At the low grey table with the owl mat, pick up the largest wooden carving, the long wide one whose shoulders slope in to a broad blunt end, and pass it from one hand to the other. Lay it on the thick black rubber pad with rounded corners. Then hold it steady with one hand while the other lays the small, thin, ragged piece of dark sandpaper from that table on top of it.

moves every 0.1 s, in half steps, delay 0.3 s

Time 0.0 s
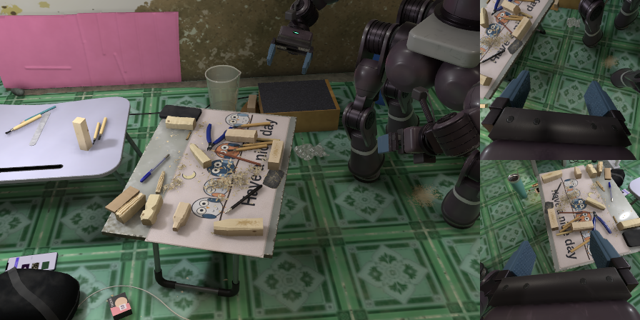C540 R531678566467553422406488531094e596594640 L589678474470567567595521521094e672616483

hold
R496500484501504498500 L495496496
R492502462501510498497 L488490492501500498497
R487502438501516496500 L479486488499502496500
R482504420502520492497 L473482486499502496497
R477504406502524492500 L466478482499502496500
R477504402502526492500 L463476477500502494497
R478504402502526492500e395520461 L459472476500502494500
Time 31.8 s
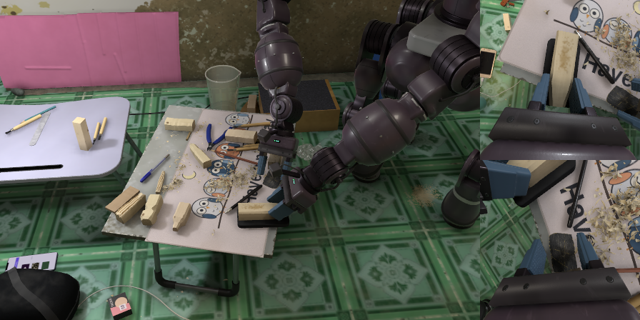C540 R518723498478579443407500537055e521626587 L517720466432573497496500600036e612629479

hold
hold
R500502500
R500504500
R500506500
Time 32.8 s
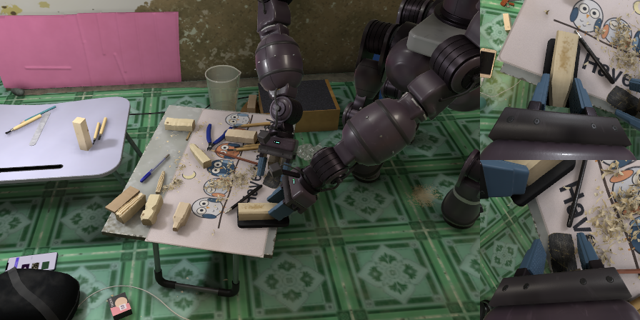C540 R518724498478579443407500537055e522627586 L517720466432573497496500600036e612629479

hold
hold
hold
hold
hold
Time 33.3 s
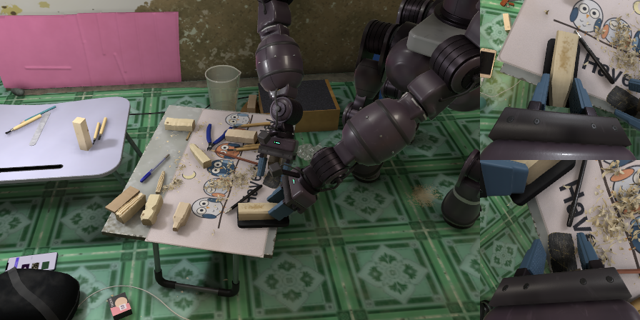C540 R518724498478579443407500537055e522627586 L517720466432573497496500600036e612629479

hold
R500502500500500500493
hold
hold
hold
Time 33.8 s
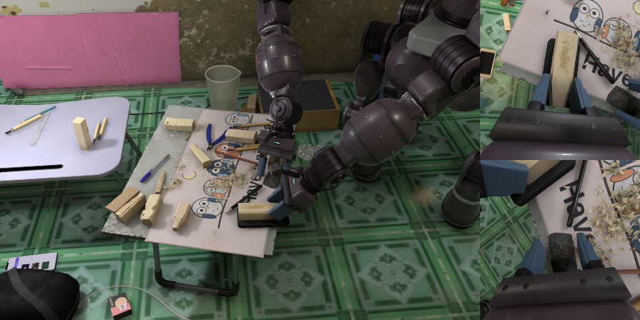C540 R518724498478579443407500537055e522627586 L517720466432573497496500600036e612629479

hold
R501502498500500500493
hold
R502500499499500498493
hold
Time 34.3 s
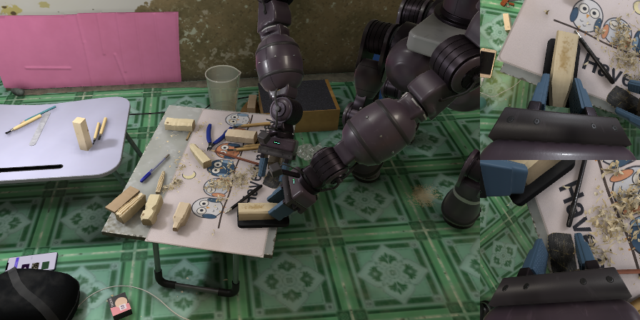C540 R518724498477579443407500537041e522627586 L517720466432573497496500600036e612629479

R500502500500500500493
hold
R500500500500500500497
hold
R498502501
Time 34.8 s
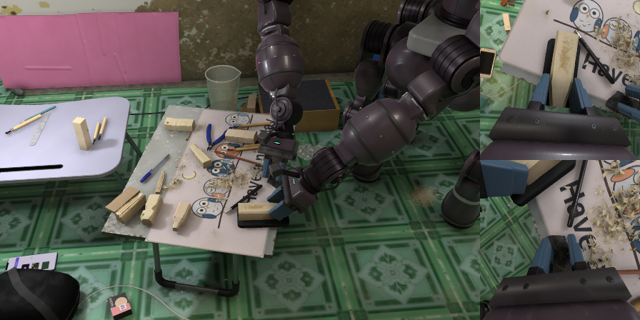C540 R518724497478579443407500537028e522627586 L517720466432573497496500600036e612629479

hold
hold
hold
hold
hold
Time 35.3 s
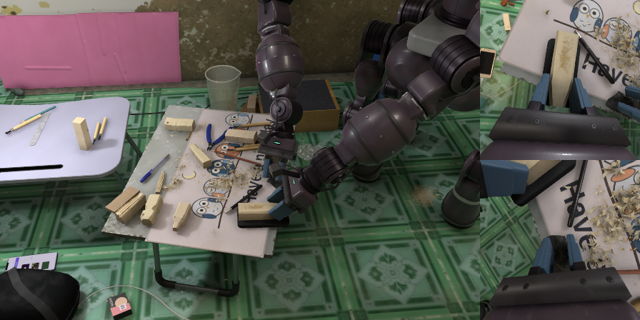C540 R518724497478579443407501537025e522627586 L517720466432573497496500600036e612629479

hold
hold
hold
hold
hold
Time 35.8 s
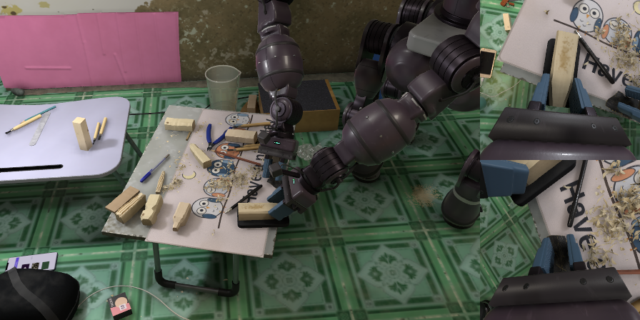C540 R518724497478579443407501537025e522627586 L517720466432573497496500600036e612629479

hold
hold
hold
hold
hold
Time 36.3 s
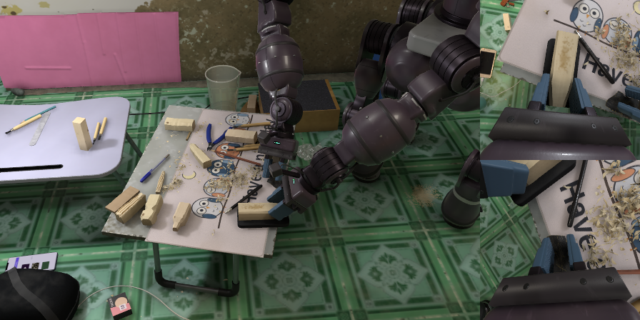C540 R518724497478579443407501537025e522627586 L517720466432573497496500600036e612629479

hold
hold
hold
hold
hold
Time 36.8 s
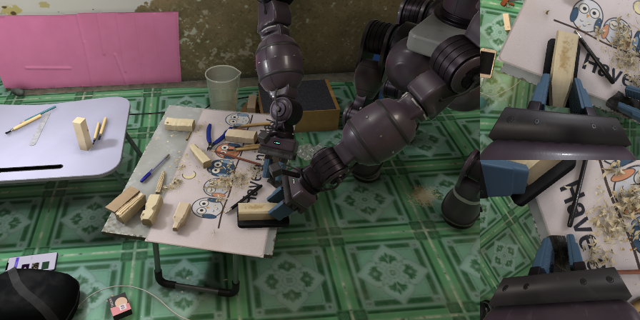C540 R518724497478579443407501537025e522627586 L517720466432573497496500600036e612629479

hold
hold
hold
hold
hold
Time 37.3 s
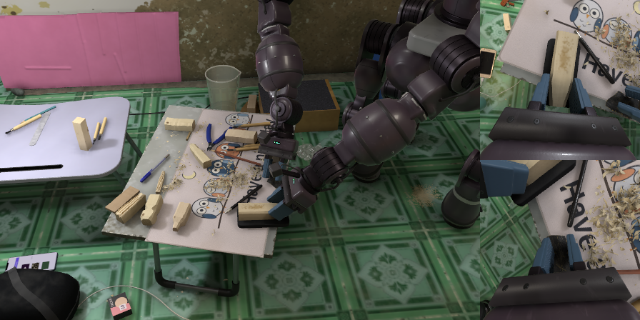C540 R518724497478579443407501537025e522627586 L517720466432573497496500600036e612629479

hold
hold
hold
hold
hold
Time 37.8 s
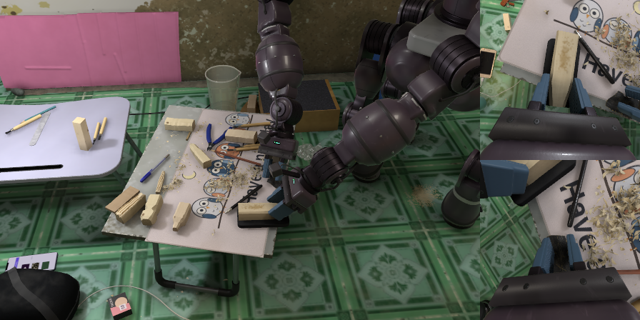C540 R518724497478579443407501537025e522627586 L517720466432573497496500600036e612629479

hold
hold
hold
hold
hold
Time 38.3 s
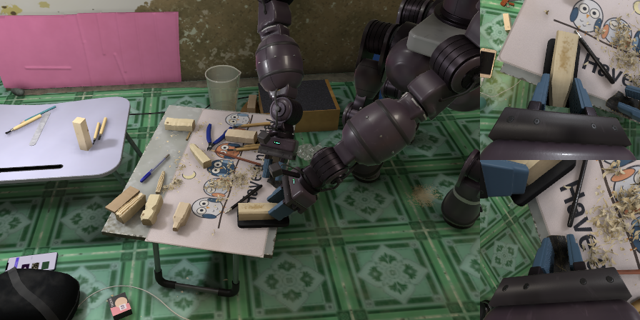C540 R518724497478579443407501537025e522627586 L517720466432573497496500600036e612629479

hold
hold
hold
hold
hold
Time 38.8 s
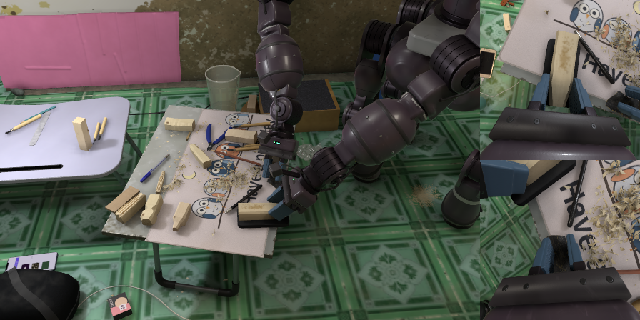C540 R518724497478579443407501537025e522627586 L517720466432573497496500600036e612629479

hold
hold
hold
hold
hold
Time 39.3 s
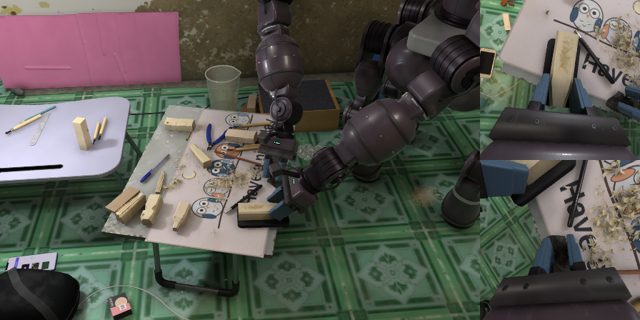C540 R518724497478579443407501537025e522627586 L517720466432573497496500600036e612629479

hold
hold
hold
hold
hold
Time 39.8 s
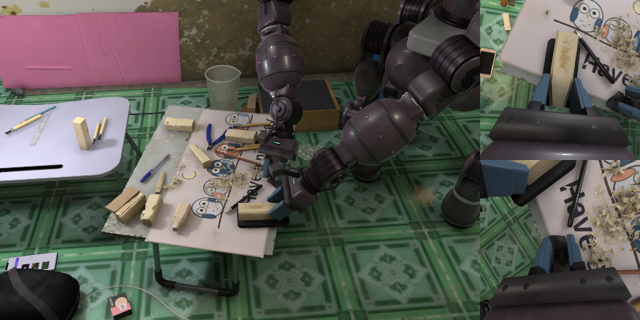C540 R518724497478579443407501537025e522627586 L517720466432573497496500600036e612629479

hold
hold
hold
hold
hold
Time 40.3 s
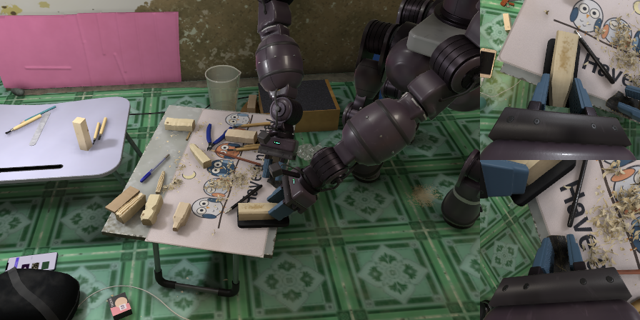C540 R518724497478579443407501537025e522627586 L517720466432573497496500600036e612629479

hold
hold
hold
hold
hold
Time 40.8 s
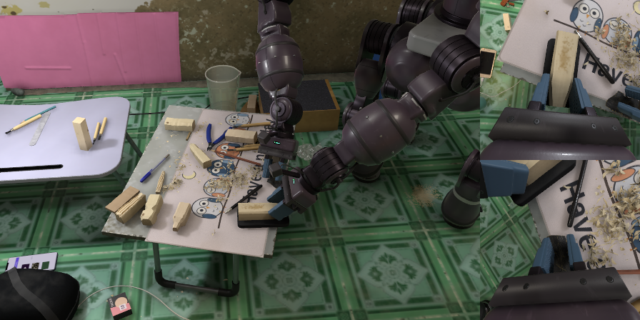C540 R518724497478579443407501537025e522627586 L517720466432573497496500600036e612629479

hold
hold
R498502499502500501537
hold
hold
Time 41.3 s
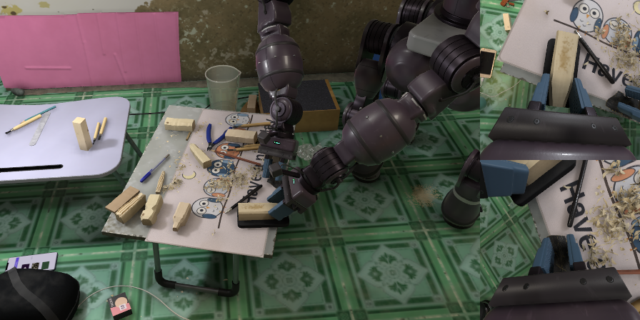C540 R518724497478579443407501537025e522627586 L517720466432573497496500600036e612629479

hold
hold
hold
hold
R499498502501500504500
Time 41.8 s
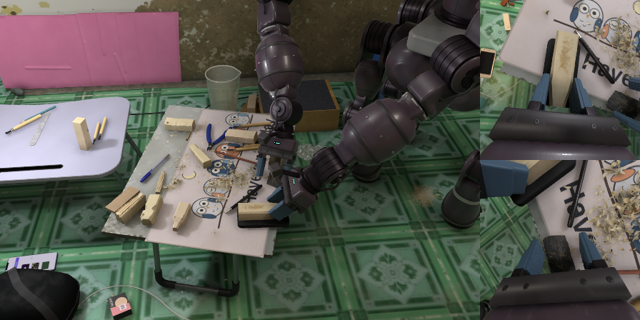C540 R518724497478579443407500537062e522627586 L517720466432573497496500600036e612629479

R499494502503500511500
R501492498503500511500
R501492498504500509500
hold
hold
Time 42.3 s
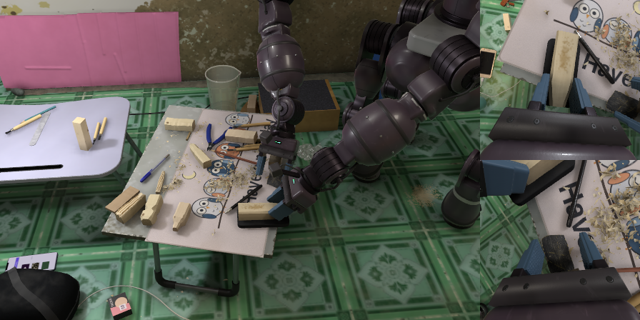C540 R518723497473579445407494537062e523627586 L517720466432573497496500600036e612629479

hold
hold
hold
hold
hold
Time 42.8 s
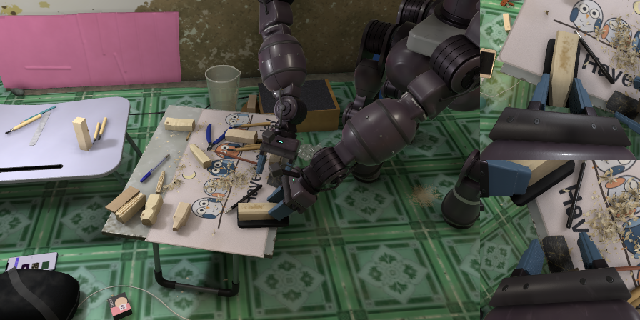C540 R518723498471579445407492536062e523627586 L517720466432573497496500600036e612629479

R504502499498492499500
R508502500499484498500
R508504500499482498500
R506506500499486498500
R504504499499492498500
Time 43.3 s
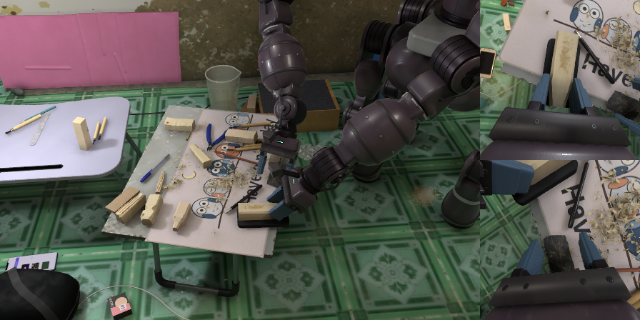C540 R519723498475579443405493531062e522627586 L517720466432573497496500600036e612629479

R502502501
hold
hold
hold
hold
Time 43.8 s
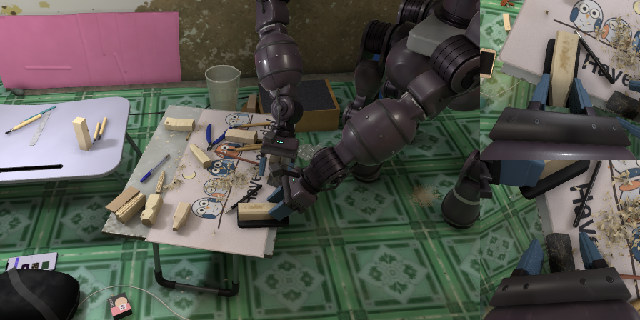C540 R520724498480578441403494525062e520626586 L517720466432573497496500600036e612629479

hold
hold
hold
hold
hold
